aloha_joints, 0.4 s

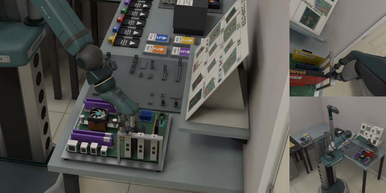R joints -61 44 86 10 0, 376 603 151, 2 4 -100, 48 87 5, 0, tips 7 39 125, 25 54 126, 7 45 70. Torso joints 624. Base. Camera 1377 802 1040, -79 -12 -60, -16 99 2
[-1.066, 0.773, 1.507, 0.169, 0.000, 0.00, 0.007, 0.039, 0.125, 0.025, 0.054, 0.126, 0.007, 0.045, 0.070, 0.624, 0.000, 0.000, 0.000]

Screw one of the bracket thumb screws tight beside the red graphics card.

[-1.066, 0.773, 1.508, 0.169, 0.000, 0.00, 0.017, 0.045, 0.122, 0.019, 0.047, 0.122, 0.007, 0.045, 0.069, 0.624, 0.000, 0.000, 0.000]
